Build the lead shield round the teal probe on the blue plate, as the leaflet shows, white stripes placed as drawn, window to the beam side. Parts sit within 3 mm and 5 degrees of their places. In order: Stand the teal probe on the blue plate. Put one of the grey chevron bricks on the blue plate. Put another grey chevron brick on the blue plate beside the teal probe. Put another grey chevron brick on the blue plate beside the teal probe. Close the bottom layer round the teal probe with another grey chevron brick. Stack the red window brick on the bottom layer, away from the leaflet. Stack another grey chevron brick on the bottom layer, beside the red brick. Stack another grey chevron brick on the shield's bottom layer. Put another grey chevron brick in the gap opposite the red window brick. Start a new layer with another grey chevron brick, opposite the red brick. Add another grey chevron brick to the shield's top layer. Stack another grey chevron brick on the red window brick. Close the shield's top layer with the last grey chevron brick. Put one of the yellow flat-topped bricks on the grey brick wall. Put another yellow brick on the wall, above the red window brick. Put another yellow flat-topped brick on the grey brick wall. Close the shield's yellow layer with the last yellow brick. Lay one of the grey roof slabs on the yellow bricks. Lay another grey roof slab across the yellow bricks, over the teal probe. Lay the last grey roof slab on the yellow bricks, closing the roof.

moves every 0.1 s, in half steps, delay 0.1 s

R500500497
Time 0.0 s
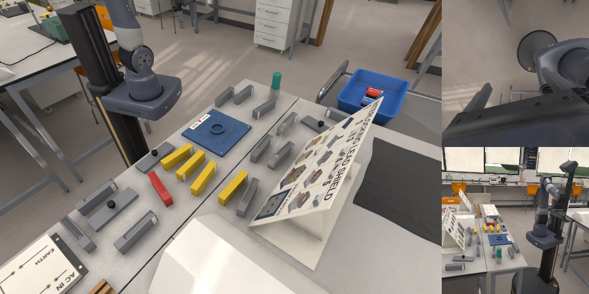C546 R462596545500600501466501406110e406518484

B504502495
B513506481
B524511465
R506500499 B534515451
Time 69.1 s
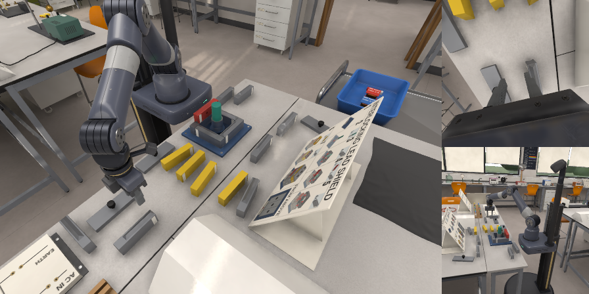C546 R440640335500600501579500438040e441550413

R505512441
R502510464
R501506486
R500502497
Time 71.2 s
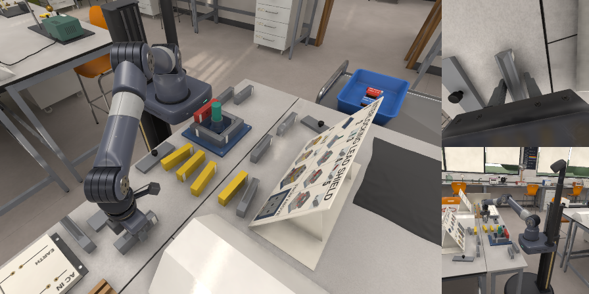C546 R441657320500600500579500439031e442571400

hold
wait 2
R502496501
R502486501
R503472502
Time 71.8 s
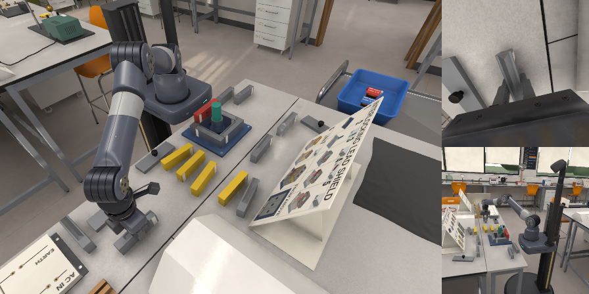C546 R441657320500600500579500439025e442571400

R508452516498508499500
R514440538497518500500
R525438566499528502500
R535448584500538500500
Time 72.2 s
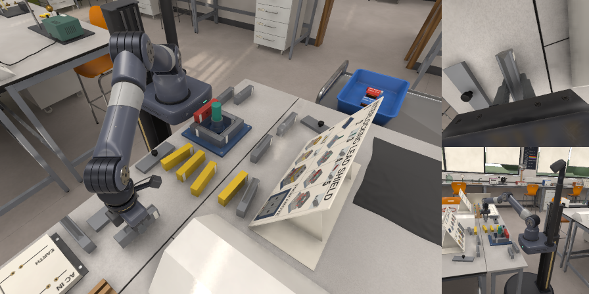C546 R444650326500600500573500432025e444559407

R539456597500544500500
R538464599500544500500
R540462600500546500500
R539460597500546500500
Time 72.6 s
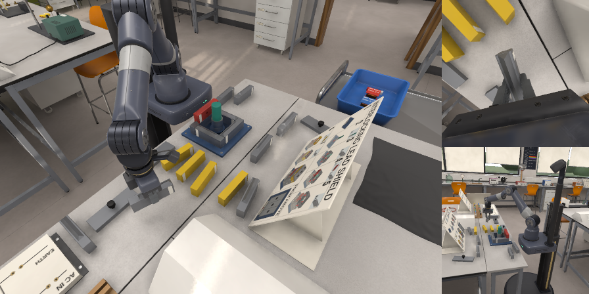C546 R453642346500600499546500411025e448541423

R539458597500546500500
R539458595501544498500
R538458596501542498500
R536460595500542500500
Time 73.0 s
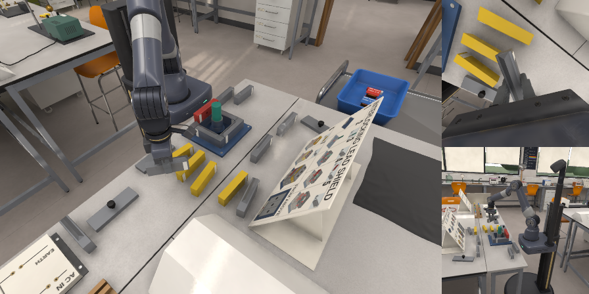C546 R462635367500600500513500401025e450529440

R539462597502546501500
R541464596502546501500
R539470595500544500500
R538476596500544500500
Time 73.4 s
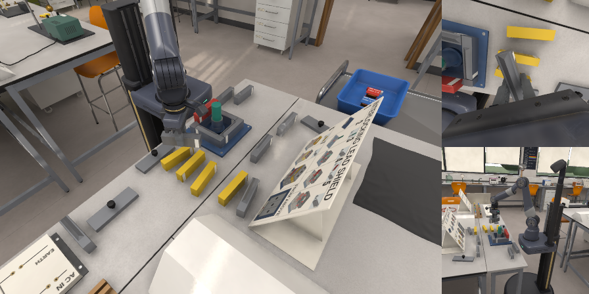C546 R471629388500600500478500403025e451522458

R537484593500544500500
R537490588500542500500
R530494570501532498500
R522496554501526498500
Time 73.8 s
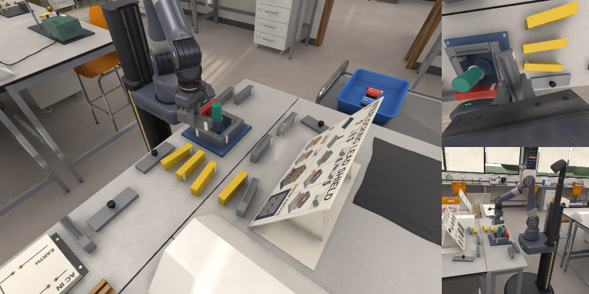C546 R479628408500600500448499415025e449519471

R513500532500516500500
R506500515500508500500
R504496505
hold
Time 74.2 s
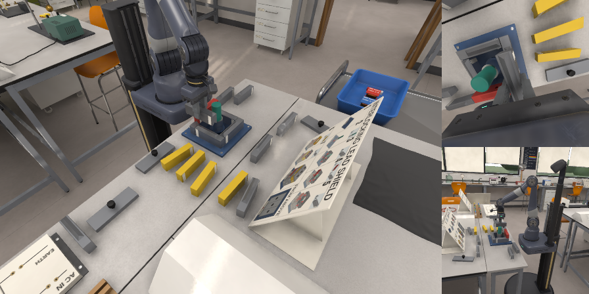C546 R482629415500600500439500421025e449518473

hold
R498492499
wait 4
R499498502
R499506502
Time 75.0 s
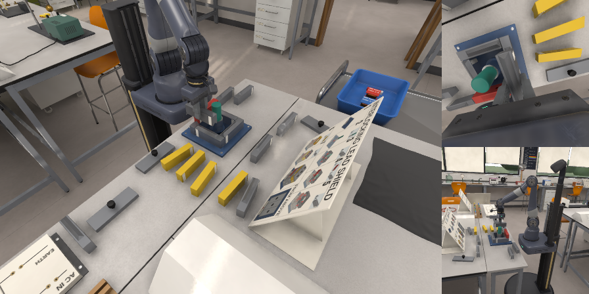C546 R482630415500600500439500421025e449518472

R499518502
R500528503
R500534503
R502532501
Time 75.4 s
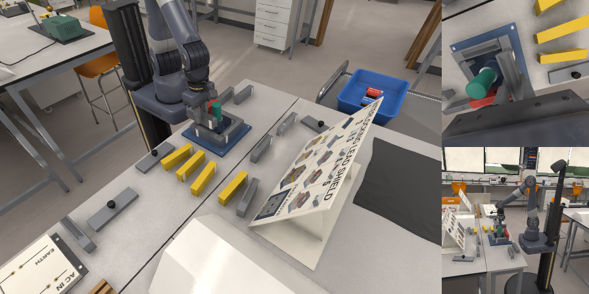C546 R482636415500600500439500421025e452519467

R503526502
R503518502
R502508501
R500500500
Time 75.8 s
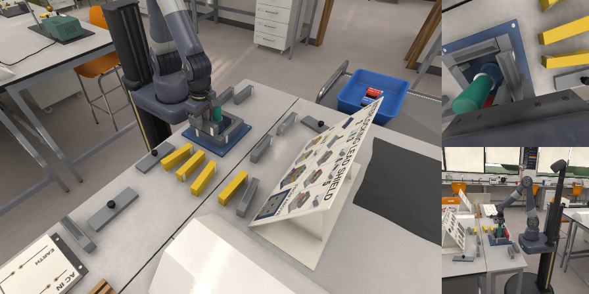C546 R483643415500600500439500421025e455521463

R499494502
hold
hold
R499502502502500501515
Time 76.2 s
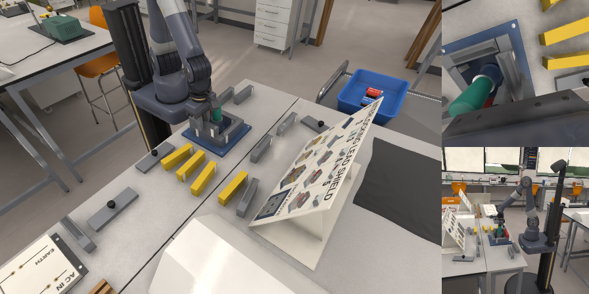C546 R483644415501600499439500421025e455521462

hold
R499500502
hold
R499492502
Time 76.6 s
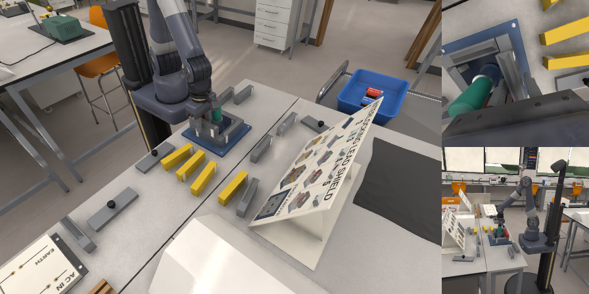C546 R483644415500600500439500421040e456521462

R500478500
R500452500
R497422500
R506408502500504500500
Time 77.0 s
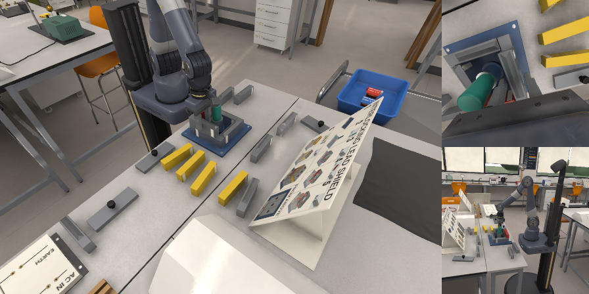C546 R483637415500600500439500421040e451519470

R522412504500512500500
R551440509500528500500
R582476514500546500500
R601504519500556500500
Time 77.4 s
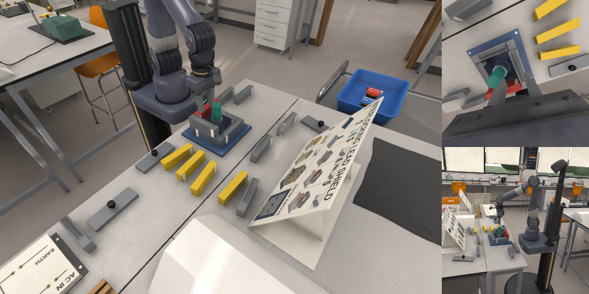C546 R491621417500600499427500432040e450518475

R612520522500562500500
R613530520500564500500
R617536521501566498500
R612538522500564497500
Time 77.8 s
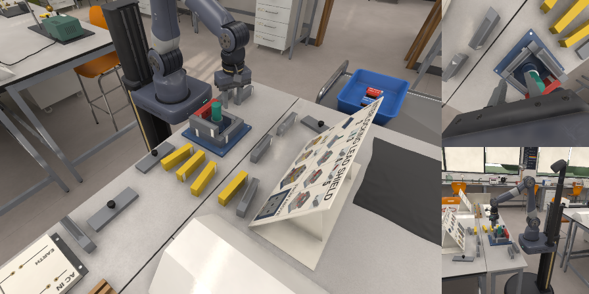C546 R513624421499600499406499467040e460520468

R612540522500562497500
R613540523500564497500
R614540521498564499500
R607536521498562499500
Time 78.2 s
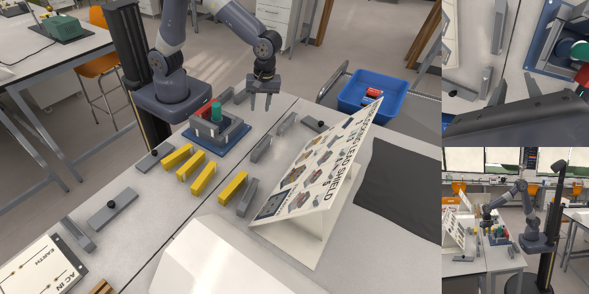C546 R541634426499600500402499521040e483530461

R598532519500558497500
R581528516500546497500
R560526510501534498500
R535522507501522498500
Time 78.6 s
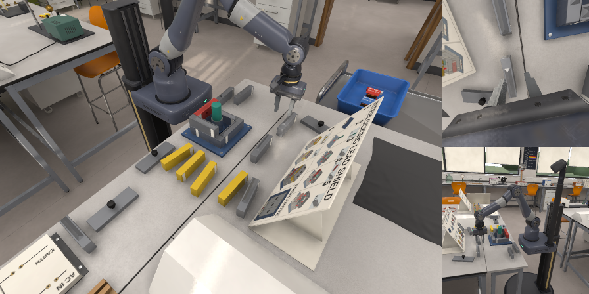C546 R562640430499600500418500557040e497539459

R513512502
R503504500
hold
hold
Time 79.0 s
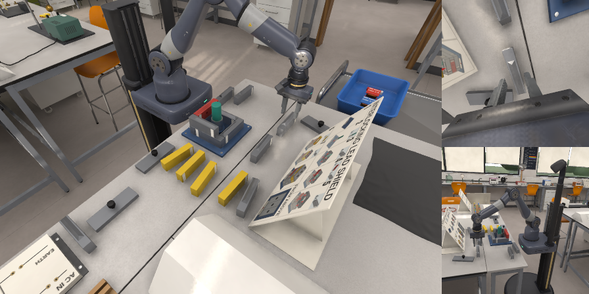C546 R565643430500600500422500562040e499541459

hold
R497498500
hold
R496498499
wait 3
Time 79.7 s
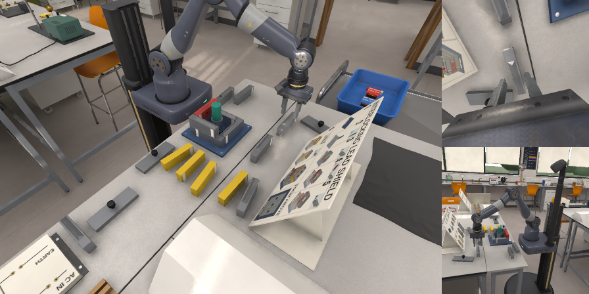C546 R565643430500600500421500562040e498540459

R497506500
R497518500
R497534500
R494544501
R494546501
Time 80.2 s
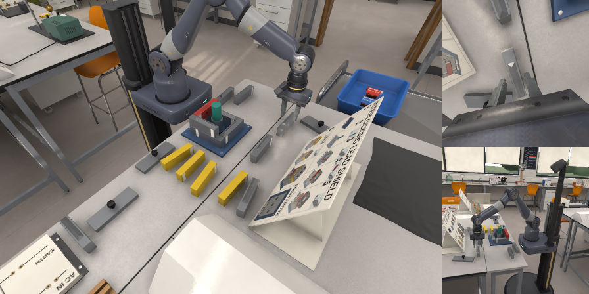C546 R565647430500600500421500562040e500542458

R497538500
R498528499
R498516499
R497506500
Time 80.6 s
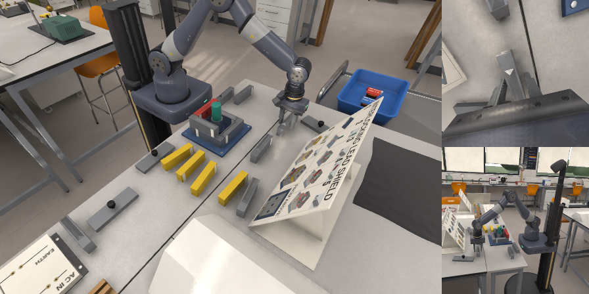C546 R565656430500600500422500562040e503546457

hold
hold
hold
R497498500500500500460
hold
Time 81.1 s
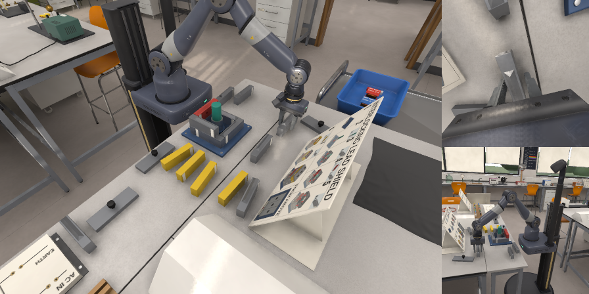C546 R564657430500600500422500562039e504546457

hold
hold
hold
hold
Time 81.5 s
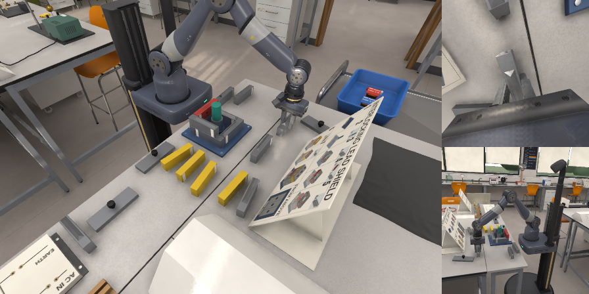C546 R565657430500600500422500562025e503546457

R497492500
R497480500
R489460502500492500500
R474438501498480499500
R452426504500464500500
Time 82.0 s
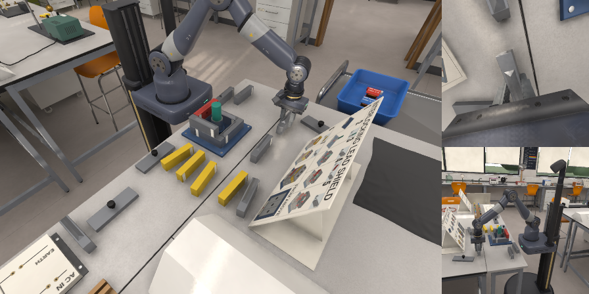C546 R562651430500600500417500556025e500542458

R431436505501446498500
R418448506501436498500
R415452506500434500500
R417446507500434500500
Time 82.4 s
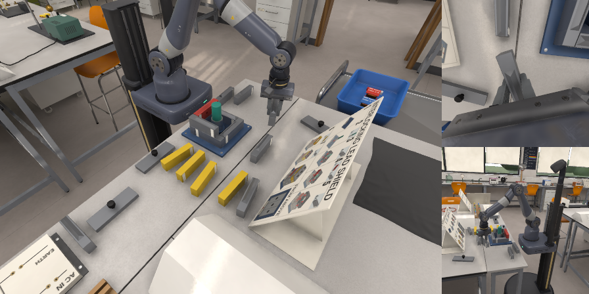C546 R545640432500600500401500512025e485530462

R417444507502436501500
R414444508502434501500
R415450506500434500500
R414458508500432500500
